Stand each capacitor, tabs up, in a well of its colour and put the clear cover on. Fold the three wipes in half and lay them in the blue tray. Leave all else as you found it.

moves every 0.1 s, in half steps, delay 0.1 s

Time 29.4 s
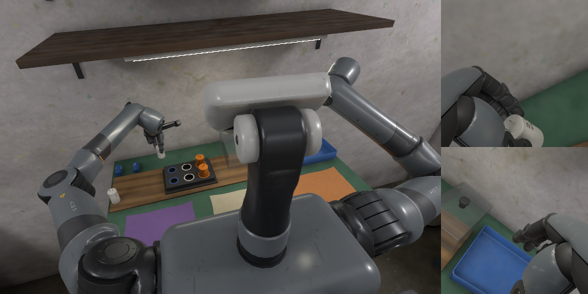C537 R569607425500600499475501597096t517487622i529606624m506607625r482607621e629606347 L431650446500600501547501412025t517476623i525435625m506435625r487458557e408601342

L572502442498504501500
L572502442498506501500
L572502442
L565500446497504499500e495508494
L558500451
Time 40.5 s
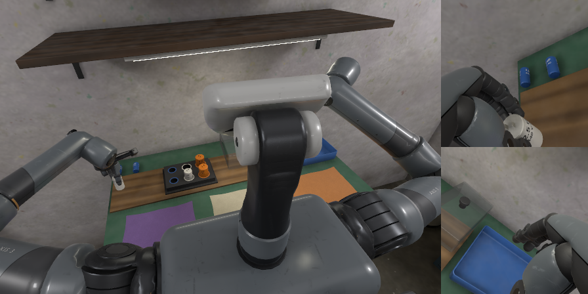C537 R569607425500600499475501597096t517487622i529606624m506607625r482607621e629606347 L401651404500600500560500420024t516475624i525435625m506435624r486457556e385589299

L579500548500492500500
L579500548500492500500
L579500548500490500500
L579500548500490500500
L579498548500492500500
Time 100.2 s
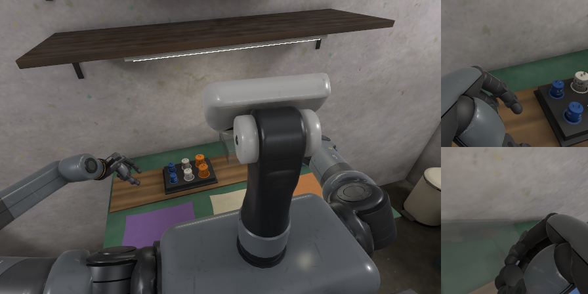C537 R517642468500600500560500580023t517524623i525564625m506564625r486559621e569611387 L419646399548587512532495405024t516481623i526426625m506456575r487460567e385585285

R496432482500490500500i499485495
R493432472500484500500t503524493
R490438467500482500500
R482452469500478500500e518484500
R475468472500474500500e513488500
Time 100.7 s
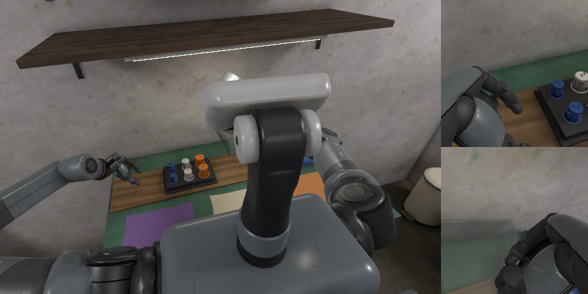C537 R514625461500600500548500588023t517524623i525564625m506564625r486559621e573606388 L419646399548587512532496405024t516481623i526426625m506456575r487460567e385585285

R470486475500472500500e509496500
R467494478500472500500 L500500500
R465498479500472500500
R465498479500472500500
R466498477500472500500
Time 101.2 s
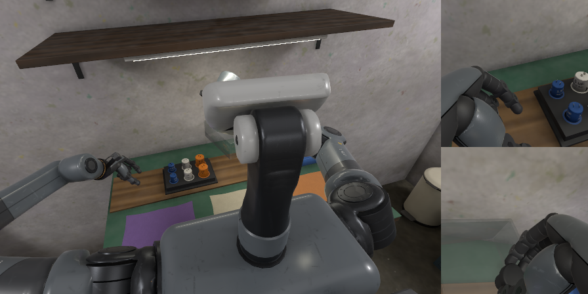C537 R506623456500600500526500597023t517524623i525564625m506564625r486559621e574605388 L419646399548587512532495405024t516481623i526426625m506456575r487460567e385585285

R464498478500472500500
R465498479500472500500
R465498479498472501500
R467498478498472501500
R467496478500472500500
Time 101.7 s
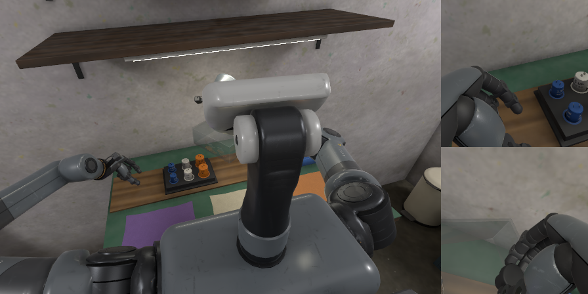C537 R497623451500600500499500600023t517524623i525564625m506564625r486559621e574607388 L419646399548587512532496405024t516481623i526426625m506456575r487460567e385585285

R465496479501472502500
R465496479501472502500e500498500
R466498477500470500500e498496501
R467498478500472500500e498496501
R465498479500472500500e492498502
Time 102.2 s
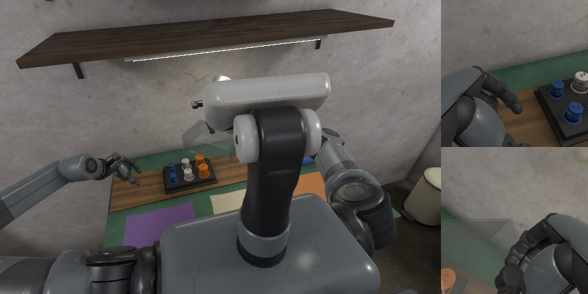C537 R486623444500600500470500595023t517524623i525564625m506564625r486559621e573606388 L419646399548587512532496405024t516481623i526426625m506456575r487460567e385585285

R465498479500472500500
R465496479500472500500
R467496478500472500500
R467496478501472502500
R467498478501472502500
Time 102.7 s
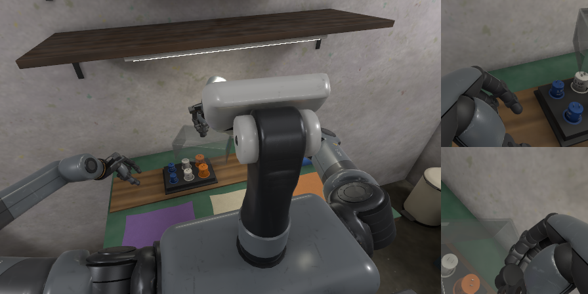C537 R477623439500600500446500584023t517524623i525564625m506564625r486559621e570607388 L419646399548587512532496405024t516481623i526426625m506456575r487460567e385585285

R465498479500470500500
R465496479500472500500
R465496479500472500500
R468498480500474500500
R473500482500476500500
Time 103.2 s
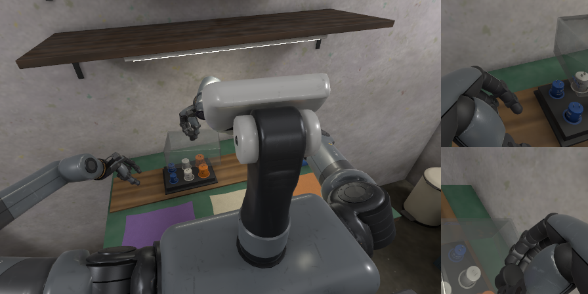C537 R467623434500600500425500567023t517524623i525564625m506564625r486559621e566606389 L419646399548587512532496405024t516481623i526426625m506456575r487460567e385585285

R476502483500480500500
R479506488501484502500
R484514490501488502500
R488518495500492500500
R492518497500494500500
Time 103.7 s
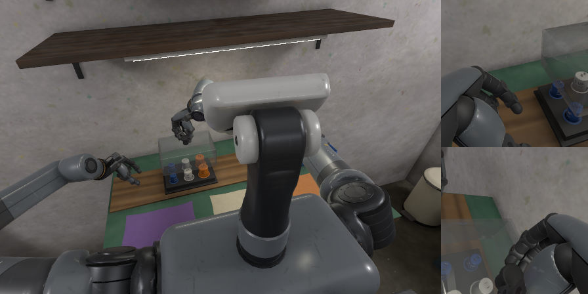C537 R462627431500600500417500555023t517524623i525564625m506564625r486559621e563608388 L419646399548587512532496405024t516481623i526426625m506456575r487460567e385585285

R495514498
R497510499
Rt504524493m500490496
hold
hold
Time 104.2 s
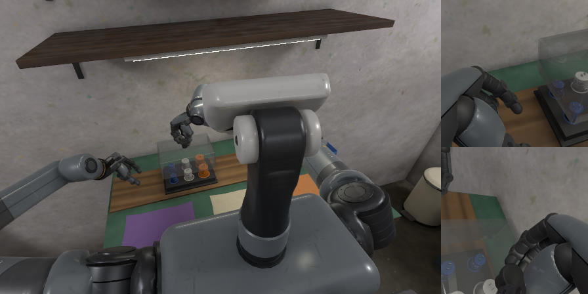C537 R461629431500600500416500554023t517524623i525564625m506564625r486559621e562609388 L419646399548587512532496405024t516481623i526426625m506456575r487460567e385585285

hold
hold
R501496497
R501496497500498500500
hold
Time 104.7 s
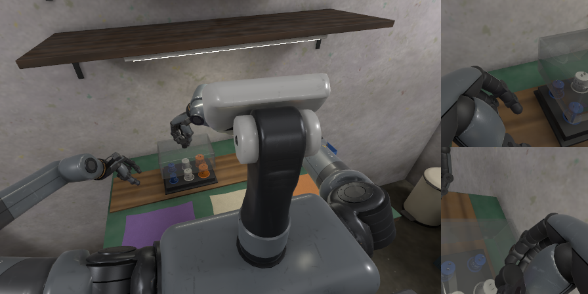C537 R461629430500600500416500554023t517524623i525564625m506564625r486559621e562609388 L419646399548587512532496405024t516481623i526426625m506456575r487460567e385585285

hold
R502502499
R502506499
R500514500
R500520500
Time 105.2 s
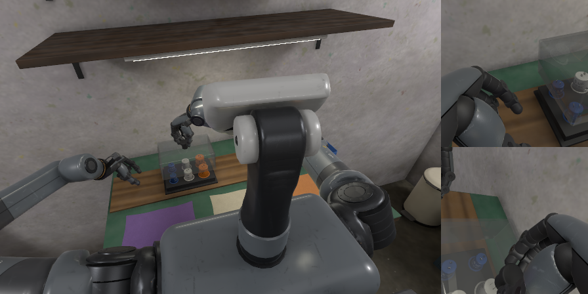C537 R461631430500600500416500554023t517524623i525564625m506564625r486559621e563610388 L419646399548587512532496405024t516481623i526426625m506456575r487460567e385585285

R502526499
R501528497500498500500
R499526498
R500522500
R502518499
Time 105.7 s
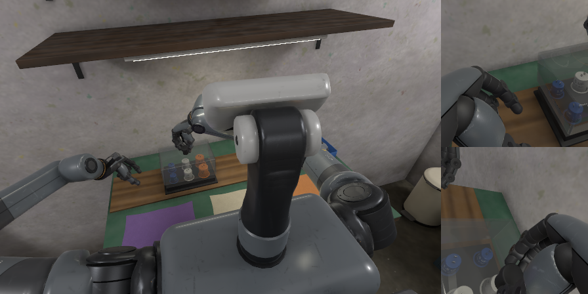C537 R461638430500600500415500553023t517524623i525564625m506564625r486559621e564613387 L419646399548587512532496405024t516481623i526426625m506456575r487460567e385585285

R501514497500498500500
R499508498
R500504500
hold
hold
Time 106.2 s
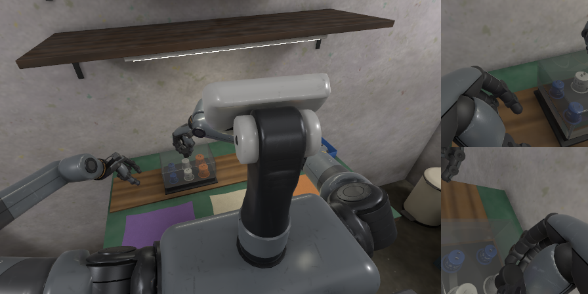C537 R461641430500600500415500552023t517524623i525564625m506564625r486559621e564615387 L419646399548587512532496405024t516481623i526426625m506456575r487460567e385585285

hold
R500500500
R499502503
R499504503
R499504503
R500506500
R499506498e504498500
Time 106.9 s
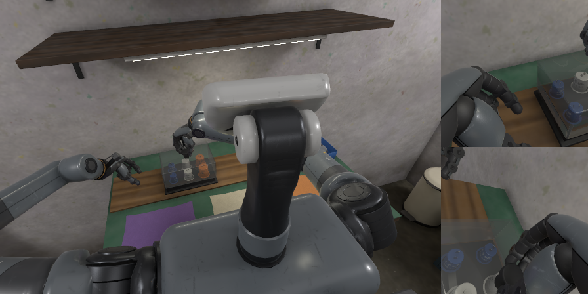C537 R461643431500600500415500552023t517524623i525564625m506564625r486559621e564615386 L419646399548587512532496405024t516481623i526426625m506456575r487460567e385585285

R499506498
R500502500
hold
hold
hold
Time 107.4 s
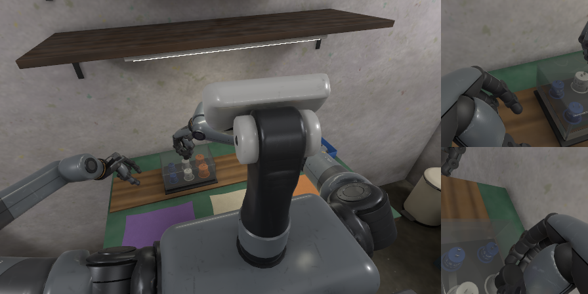C537 R461645431500600500415500552023t517524623i525564625m506564625r486559621e564615386 L419646399548587512532496405024t516481623i526426625m506456575r487460567e385585285

R502500499
R502502499
R502506499t502524493
R500510500
R500510500
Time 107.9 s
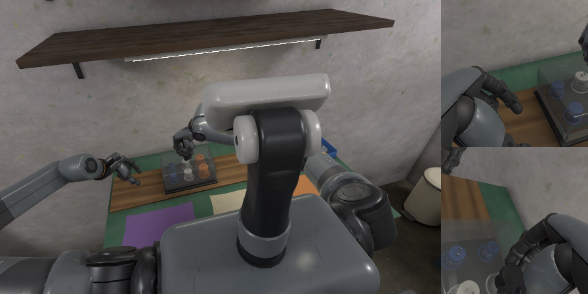C537 R461646431500600500415500552023t517524623i525564625m506564625r486559621e564616386 L419646399548587512532496405024t516481623i526426625m506456575r487460567e385585285

R500508500
R500508500
R502506499
R502504499
hold
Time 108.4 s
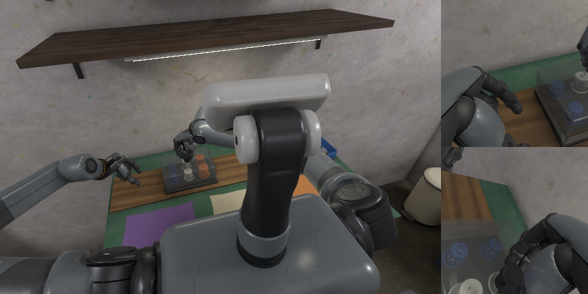C537 R461648431500600500415500552023t517524623i525564625m506564625r486559621e564617386 L419646399548587512532496405024t516481623i526426625m506456575r487460567e385585285

hold
Rt501512498i499492498m500495498
Rt500499500i500499500m500499500
R502500499i500501500m500501500r500501500
Rt500499500i500502500m500502500r500502500
Rt500499500i500502500m500502500r500503500
R500500500t500498500i500502500m500502500r500504500
Rt500493500i501509500m500511500r499512500
Rt500491500i501512500m500514499r499513500
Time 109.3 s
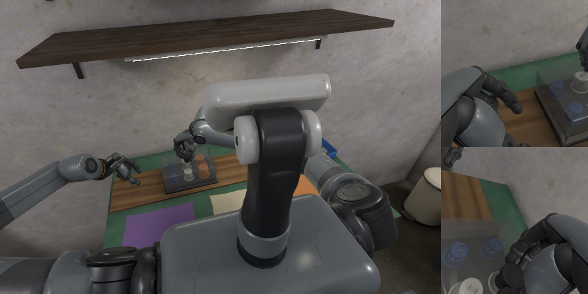C537 R461649431500600500415500552030t517521624i525568625m506568625r486563621e564617386 L419646399548587512532496405024t516481623i526426625m506456575r487460567e385585285

Rt500494500i501509500m500510500r499511500
Rt500498500m500504500r499509500
hold
hold
hold
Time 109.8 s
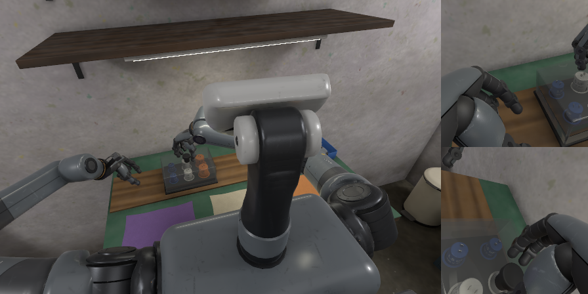C537 R461649431500600500415500552048t517514624i526579625m506579625r485579621e564617386 L419646399548587512532496405024t516481623i526426625m506456575r487460567e385585285

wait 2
R502492499 L500500496t500501500i500499500
R501482497t500499500i500501500m500501500r500501500 L500500491499500503500t500502500i500497500
R501468497 L502500486499502507500t500503500
R502456495501502502500t500498500i500502500r500502500 L503500479498502510500
R502450486500504500500m500501500 L501500470497502513500t500504500i500497500
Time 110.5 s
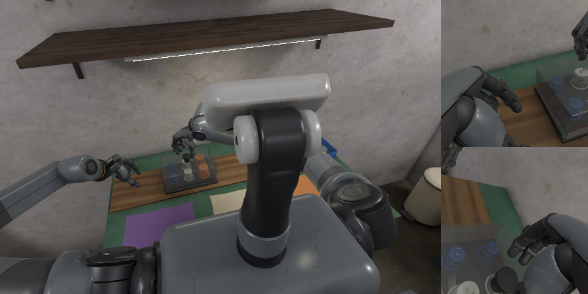C537 R461644431500600500415500552050t517514624i527580625m506580625r484580621e564616386 L419646397545588512532496405027t516483623i526424625m506456575r487460567e386583284

R504452471500508500500t500499500 L501502462496502515500
R506468448500518500500 L500504455495502518500
R508488427500528500500 L500504451495504518500i500499500
R508500413499532498500 L500504451495504518500i500499500
R508504409499532498500e503512496 L498506452495504518500
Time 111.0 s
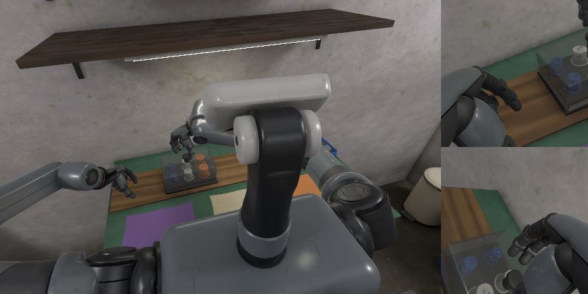C537 R462635418499600501425499566052t517512624i527581625m506581625r484581621e566615387 L419647385532594508530498405032t516487623i526421625m506456575r487460567e388575277

R508504409498532501500 L498508452495502518500
R508506409497534499500 L499508449495502518500
R508512409497532499500 L499508449495504518500
R508518413499530498500 L500510451495504518500
R507536420499528498500 L502518454496502515500
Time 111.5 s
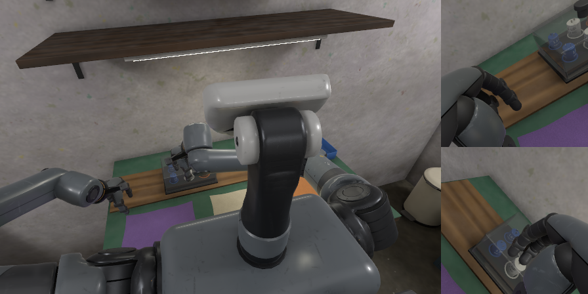C537 R464637393499600500448499585052t517512624i527581625m506581625r484581621e564619385 L418649371515599504527499404032t516487623i526421625m506456575r487460567e394565269

R506550428499524498500 L505522455497502513500
R507556434499520498500 L504524458496502511500
R506554441497518499500 L504522462497502508500e511490486
R506546448498516501500 L504518467497502508500
R505540455500512500500e487518487 L504516471497500508500
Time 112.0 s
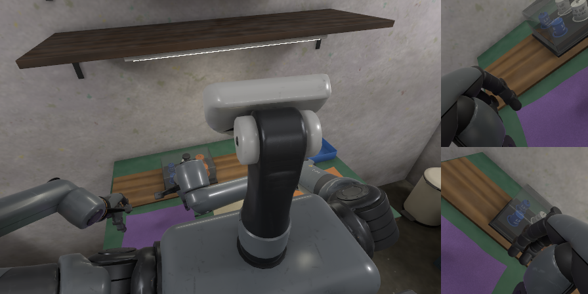C537 R466650375500600500467500594052t517512624i527581625m506581625r484581621e558628381 L418655360505600501526500403032t516487623i526421625m506456575r487460567e398560265

R505534464499510498500e488514490 L504514476498500505500
R505528473499508498500 L503512483500500504500
R503518483500506500500 L501508488499500503500
R501510488 L503504492
L502502495498502501500
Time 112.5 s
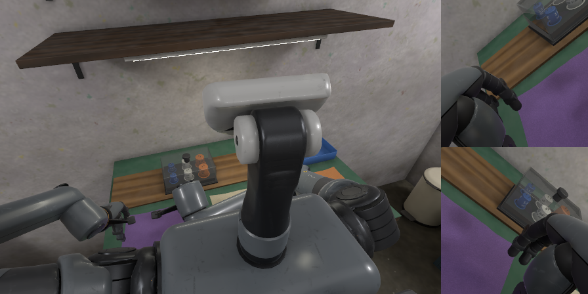C537 R467657367500600500474500597052t517512624i527581625m506581625r484581621e555632378 L419658355501600500526500403032t516487623i526421625m506456575r487460567e400558263

hold
R500500500
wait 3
Lt501501500i500498500m500500501
Lt500507501i501492501m500499511
Lt500515501i502483501m500485534
Lt500521499i502481499m500462545
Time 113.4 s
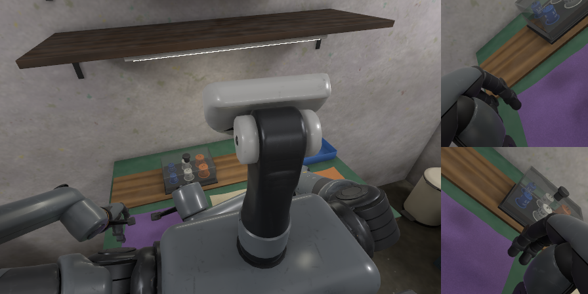C537 R467658366500600500474500597052t517512624i527581625m506581625r484581621e555633378 L419658354500600500525500403035t517489624i527418626m506457578r487460567e400558263

Lt501519497i502483497m500443535
Lm500458516
Lt500505499m500474502
Lm500488499
hold
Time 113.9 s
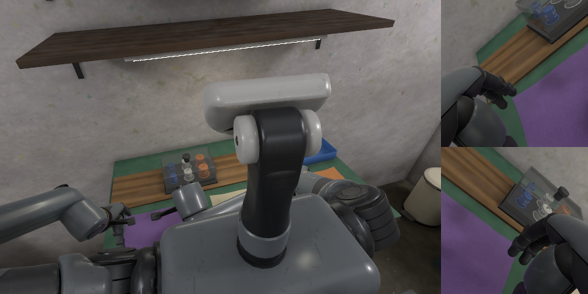C537 R467658366500600500474500597052t517512624i527581625m506581625r484581621e555633378 L419658354500600500525500403096t517513622i529394624m506400626r487460567e400558263

hold
Rt500499500i500501500
Rt500494501i501508501m500504500r501494498
Rt500485501i502517501m500513501r502477489
Rt500479499i502518499m500521500r503461466
Rt501482497i502515497m500521499r502468453
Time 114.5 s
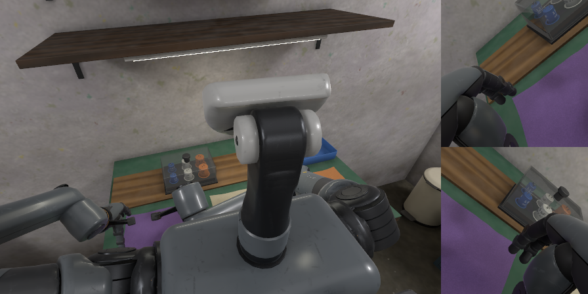C537 R467658366500600500474500597066t516505625i528590626m506586625r485571618e555633378 L419658354500600500525500403096t517513622i529394623m506393625r487460567e400558263

Ri501509497r500485460
Rr500498483
Rr500500494
Ri500501500r500500497
hold
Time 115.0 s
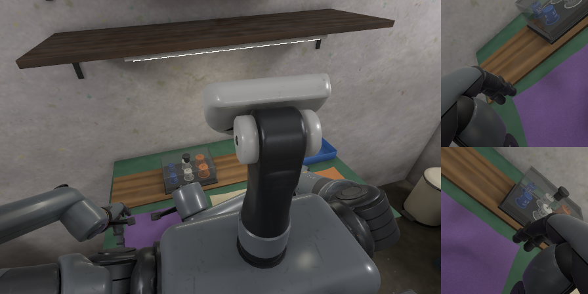C537 R467658366500600500474500597096t517488622i529606623m506607624r487540569e555633378 L419658354500600500525500403096t517513622i529394623m506393625r487460567e400558263

Rr500500499
hold
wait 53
R500504500t499509502i499492502m500497500 L500504500t500498501i499507501m500503500
R501508502t499515502i499487502m500491500 L500506500t500492502i499512502m500508500
R501514502500502500500t500517501i499485501m500488500 L499512498t500489502i499514501m500511500
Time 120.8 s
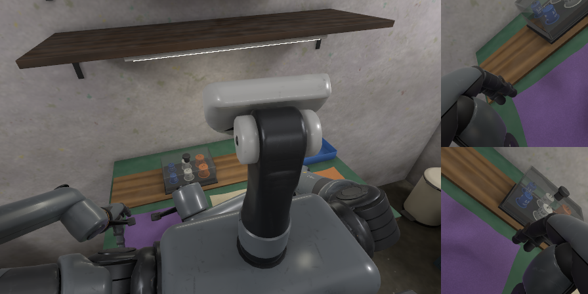C537 R467659367500600500474500597089t517495623i528599625m506603624r487540567e555633378 L419659354500600500525500403095t517511623i528401625m506396625r487460567e400558264

R503518501t500512500i499489500m500488500 L499516498503498501500t500487501i499512500m500511500
R502520499t500511500i499490499m500488500 L499518498i499510499m500511499
R502520499t500509500i499489500m500488500 L499516498i499510500m500512500
R500518500t500508500i500495500m500488500 L498516496i500505500m500512500
R501518502503500501500i500495500m500495500 L498518496t500497498i500505500m500511500
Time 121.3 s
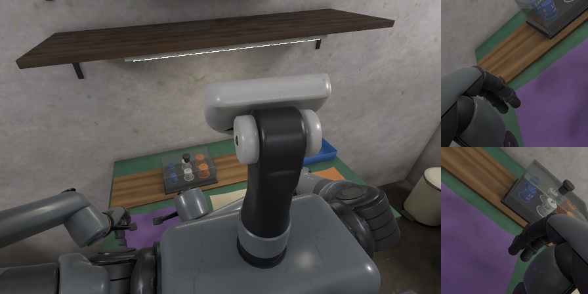C537 R468664367500600500475500597052t517513624i527581625m506583624r487540567e556635377 L418664354500600501526501403063t517497624i527418625m506415625r487460567e398560265

R503520501i500497500m500495500 L499518498t500492499i500504500m500505500
R503520501t500502500m500499500 L499518498501500502500t500489500m500503500
R502520499t501511499i500494500m500494499r500500498 L499518498t500497500i500503500m500503500
R502520499t500501500i500498500m500499500r500501500 L499516498t500490500i500506500m500507499r500500498
R501518502t500497500i500501500m500499500r500500501 L499516498502500499500t500497500i500499500m500501500r500500501
